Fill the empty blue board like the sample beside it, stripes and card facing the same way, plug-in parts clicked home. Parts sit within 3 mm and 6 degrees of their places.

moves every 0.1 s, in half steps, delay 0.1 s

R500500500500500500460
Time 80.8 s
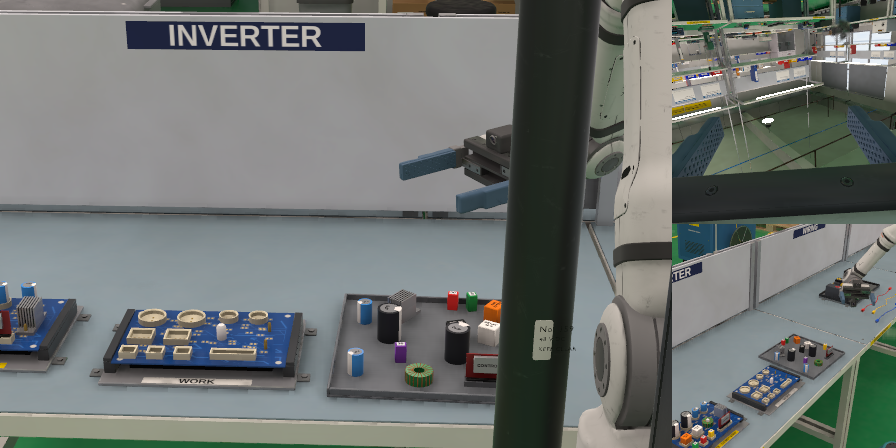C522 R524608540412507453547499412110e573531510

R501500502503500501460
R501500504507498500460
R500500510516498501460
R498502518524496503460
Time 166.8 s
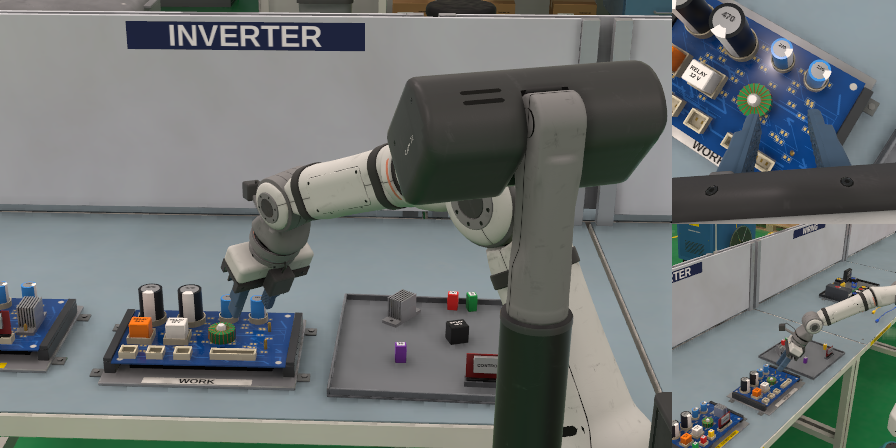C522 R469674596474587543586500551041e540594502

R553496524501540502500
R554500526502540499500
R553500524502540499500
R553500524500538500500
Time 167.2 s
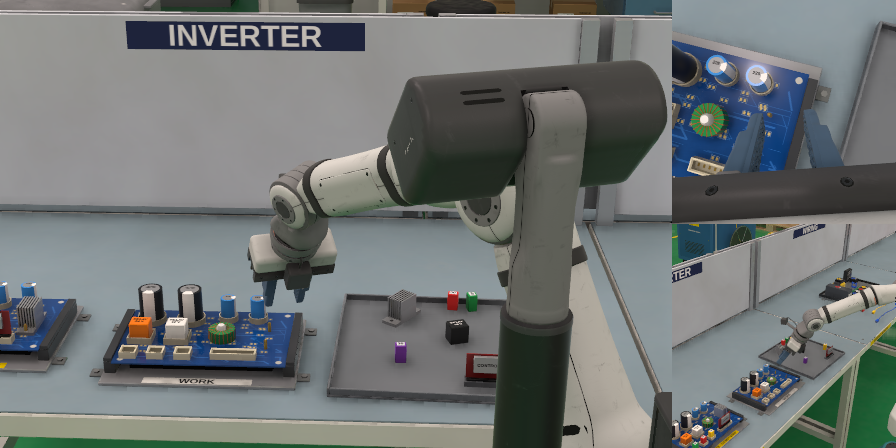C522 R481673601487586549597500526034e542593502

R553500524500538500500
R553500524502538499500
R552500522502540499500
R552500522502540499500
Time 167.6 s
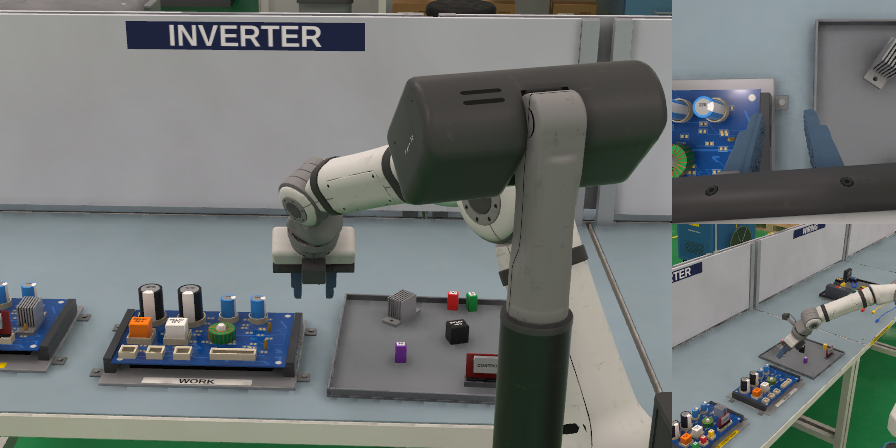C522 R491673606501586552600500499034e542594503

R552500522500538500500
R554500521500538500500
R554500521502538499500
R552504522501540497500
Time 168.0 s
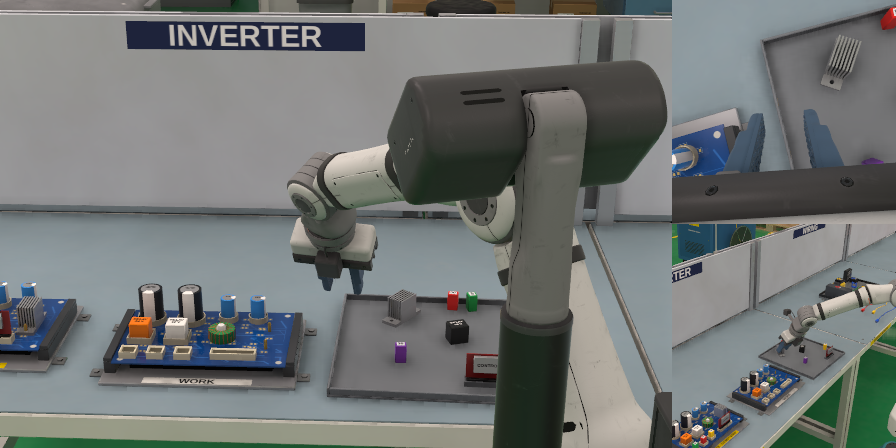C522 R502673611515586550596500471034e543595506

R552504522501540497500
R552506522500538500500
R553512524500534500500
R553518527502528499500
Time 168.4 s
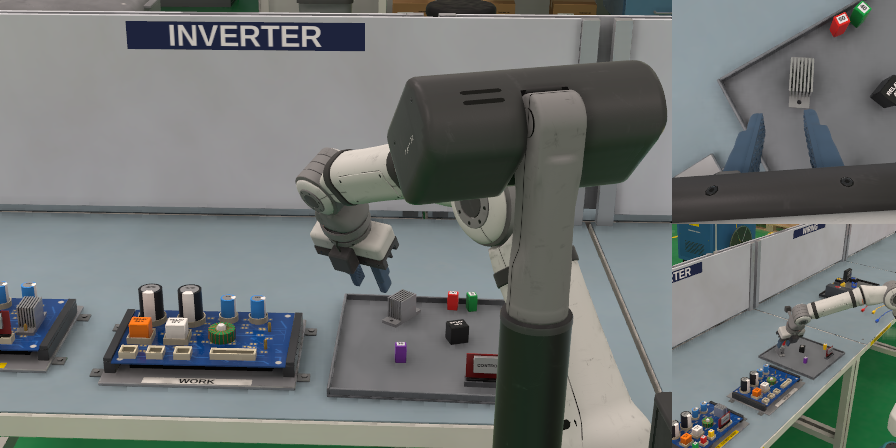C522 R513675615528585544584500446034e542599512

R541524525502518499500
R523520516500508500500
R508512509
R502504503
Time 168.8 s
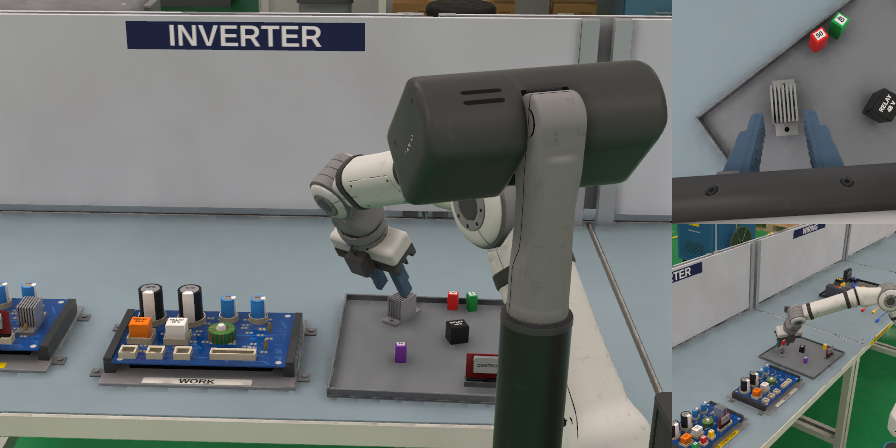C522 R520679620533585540578499437034e543602517

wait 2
R499500498
hold
R502506503
R507516507
R512530514
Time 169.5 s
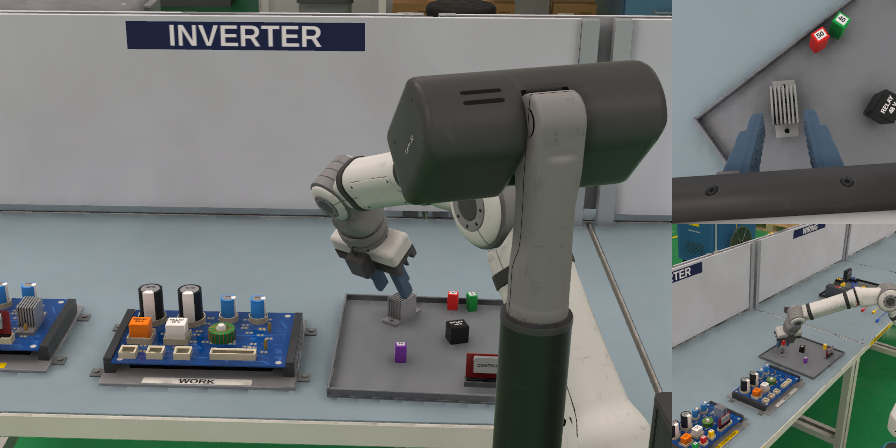C522 R520680620533585541578499437034e543602517

R514538517502500499500
R513534515
R510524510
R505510504
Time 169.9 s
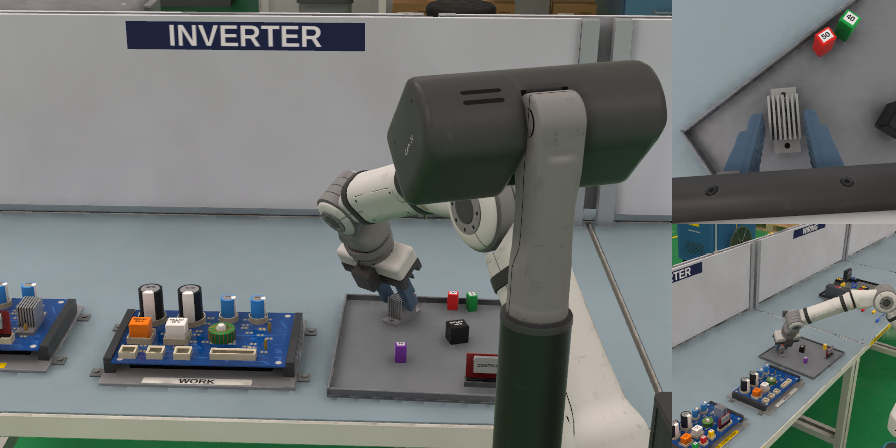C522 R523686623534585541578499437034e542604521

hold
R500500500
R500500500500500500466
hold
hold
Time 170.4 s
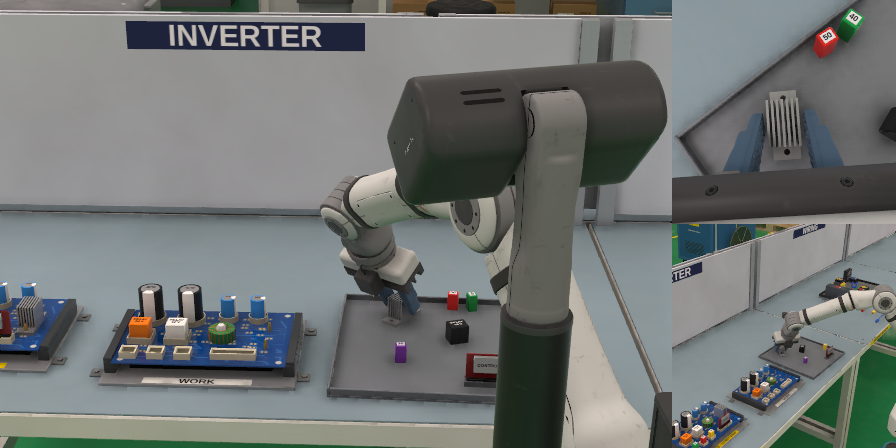C522 R523688624534585541578499437034e542605521

hold
hold
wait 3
R500488500
R496476498
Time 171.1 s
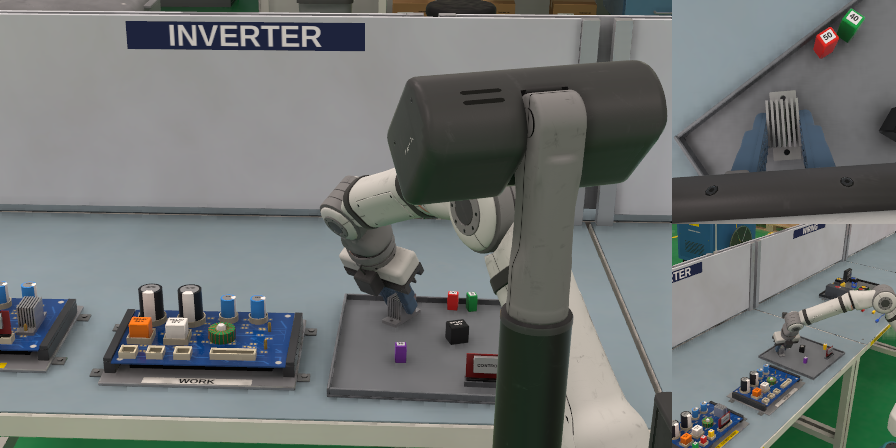C522 R523688624534585541578499437025e542605521

R481462486500496500500
R460454477500488500500
R436456464500478500500
R419466456500470500500
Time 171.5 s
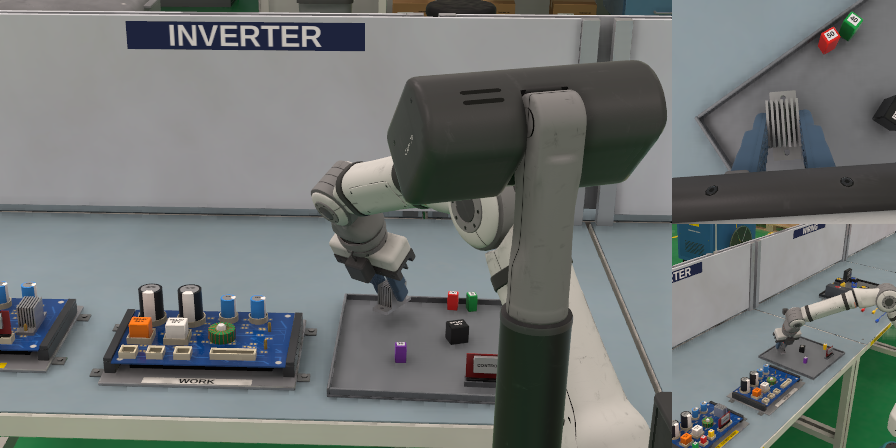C522 R518680620531585543581499442025e542603518

R410476450500466500500
R409480449500464500500
R409480449500462500500
R409482449498462501500
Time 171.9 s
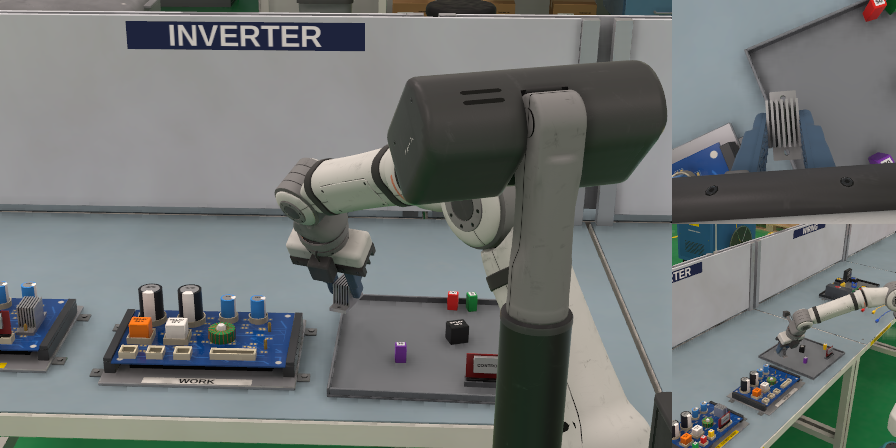C522 R500675610521585549593499463025e539598510

R407484450498464501500
R409488449500466500500
R417500453500472500500
R432510462500478500500
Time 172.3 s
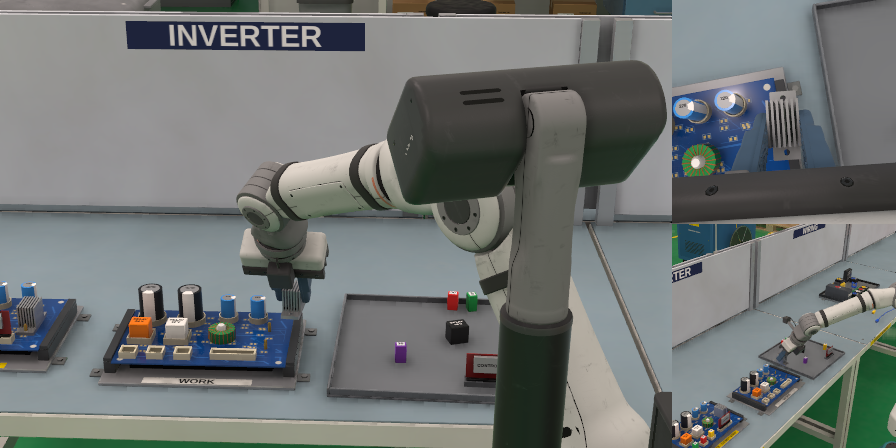C522 R481672600508585553599499487025e536596503

R460522477
R483522490
R496514498
hold
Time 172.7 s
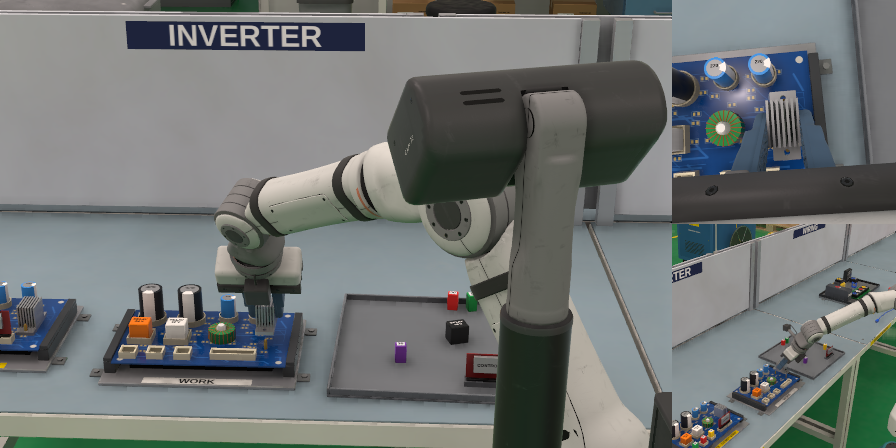C522 R474676596504585553600499494025e533597502

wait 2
R502500499500498500500
hold
R502502499
R501506502501500502500
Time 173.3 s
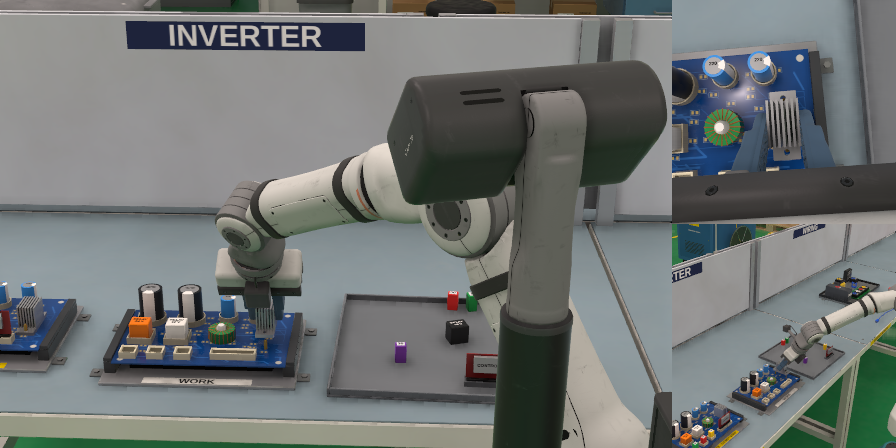C522 R474677596504585553600499495025e533597502

R501510502
R501510502
R500512500
R500516500
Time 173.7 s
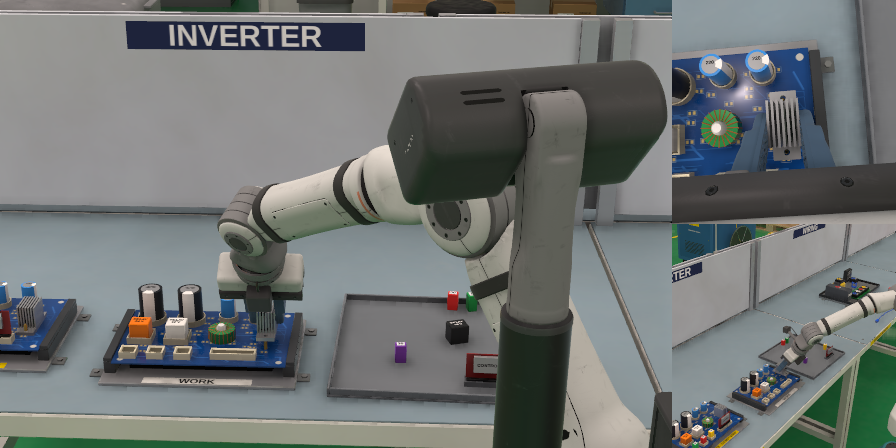C522 R474679596503585553600500495025e533597502

R500518500
R500518500500498500500
hold
R502504499
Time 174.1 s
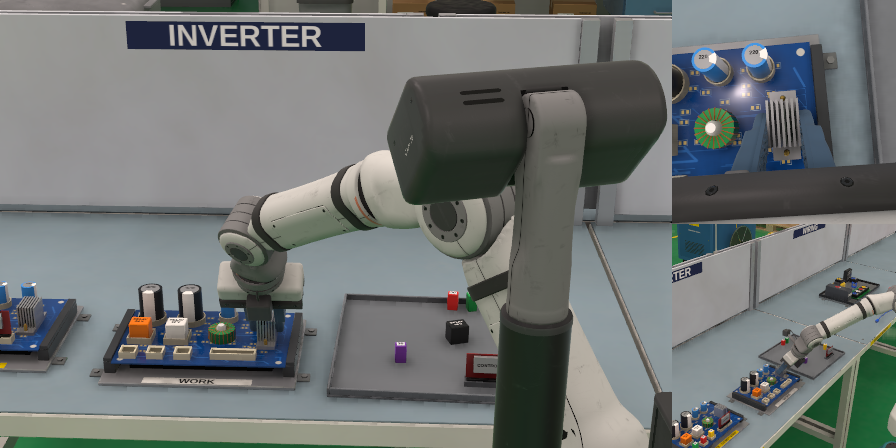C522 R474682596503585553600500496025e533598503

hold
hold
R500502500500500500510
R500502500500500500505
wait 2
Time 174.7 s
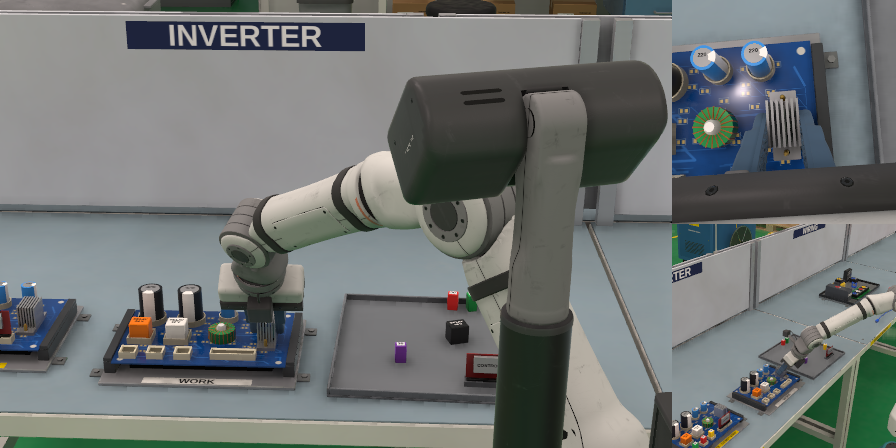C522 R474682596502585553600500496027e533598503

hold
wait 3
R500488493
R499476484
R500456471
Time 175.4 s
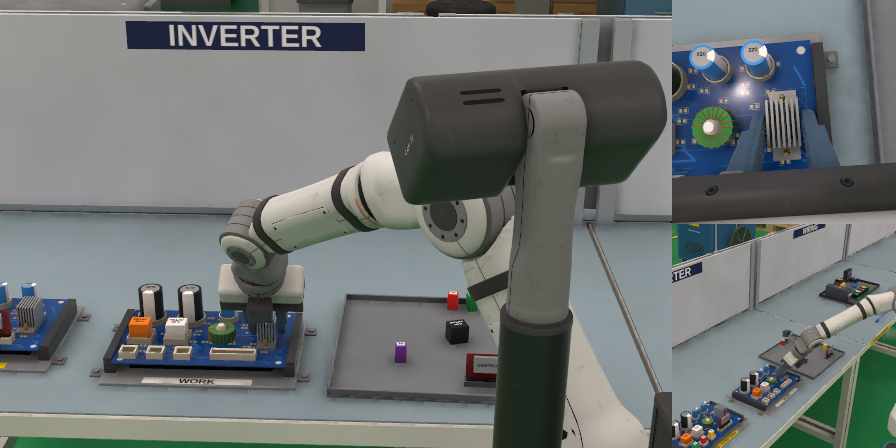C522 R474682596502585553600500496030e533597502

R506444462
R535444456
R568458453497502499538
R595478459
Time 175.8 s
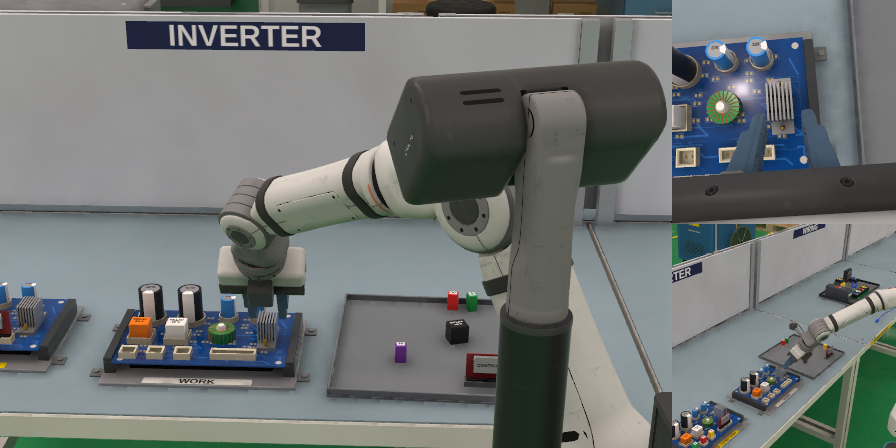C522 R476672589502585553600500496030e538592496

R607494465497502499500
R612504469497502499500
R612506472
R612508472497502499500
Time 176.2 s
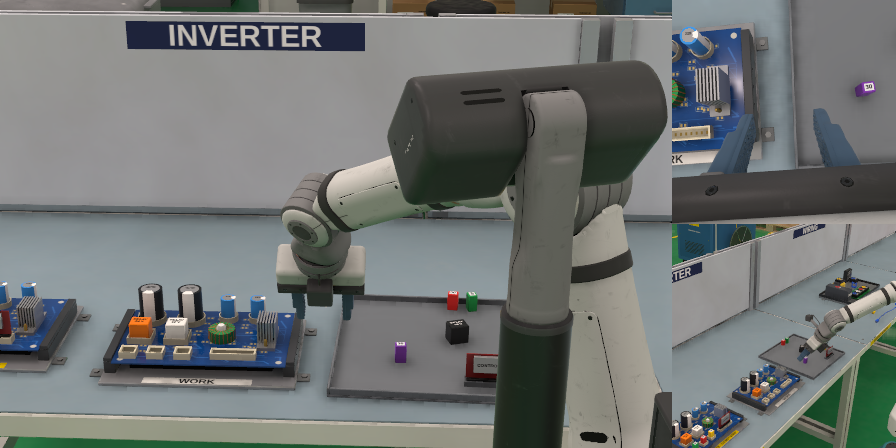C522 R497670581503585552600500495055e552585485

R610506470497504499500
R610506470
R612506469497502499500
R613508470497502499500
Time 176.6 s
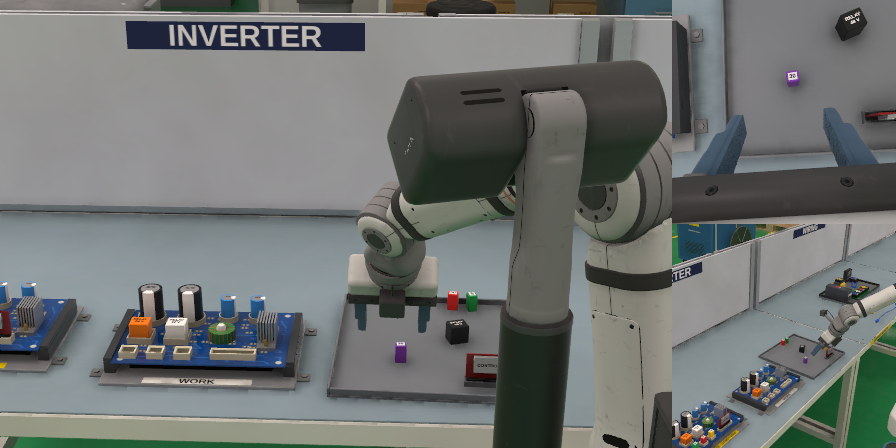C522 R520671575503586551600500493068e564582474

R610510473
R601518481497502499500
R586526491
R554528501499502498500
